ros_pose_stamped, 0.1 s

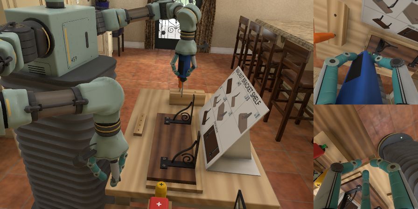R 397 -343 127, 0 0 -100, -67 74 0, 24, tips 0 -20 146, 17 10 146, -18 10 146. L 472 230 237, 1 2 -100, 87 -50 0, 38, tips 0 22 145, 28 -16 145, -23 -15 145. Base. Camera 623 -743 589, -24 85 -47, 96 29 4
right_pose: {position: {x: 0.3969, y: -0.3433, z: 0.1273}, orientation: {x: -0.360, y: 0.933, z: -0.001, w: 0.001}}
right_gripper: {position: 0.0244}
right_thumb: {thumb_x: 0.0000, thumb_y: -0.0201, thumb_z: 0.1464}
right_index: {index_x: 0.0173, index_y: 0.0103, index_z: 0.1461}
right_middle: {middle_x: -0.0175, middle_y: 0.0103, middle_z: 0.1464}
left_pose: {position: {x: 0.4722, y: 0.2295, z: 0.2370}, orientation: {x: -0.866, y: -0.500, z: -0.008, w: 0.006}}
left_gripper: {position: 0.0384}
left_thumb: {thumb_x: 0.0000, thumb_y: 0.0222, thumb_z: 0.1447}
left_index: {index_x: 0.0275, index_y: -0.0159, index_z: 0.1453}
left_middle: {middle_x: -0.0233, middle_y: -0.0149, middle_z: 0.1452}
base: {forward: 0.0000, left: 0.0000, turn_left: 0.000}

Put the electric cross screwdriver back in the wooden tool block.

right_pose: {position: {x: 0.3968, y: -0.3433, z: 0.1274}, orientation: {x: -0.360, y: 0.933, z: 0.000, w: 0.001}}
right_gripper: {position: 0.0242}
right_thumb: {thumb_x: 0.0000, thumb_y: -0.0202, thumb_z: 0.1464}
right_index: {index_x: 0.0174, index_y: 0.0105, index_z: 0.1461}
right_middle: {middle_x: -0.0176, middle_y: 0.0099, middle_z: 0.1464}
left_pose: {position: {x: 0.4887, y: 0.2977, z: 0.2408}, orientation: {x: -0.939, y: -0.342, z: -0.010, w: 0.011}}
left_gripper: {position: 0.0235}
left_thumb: {thumb_x: 0.0020, thumb_y: 0.0055, thumb_z: 0.1360}
left_index: {index_x: -0.0179, index_y: 0.0011, index_z: 0.1143}
left_middle: {middle_x: 0.0137, middle_y: -0.0029, middle_z: 0.1222}
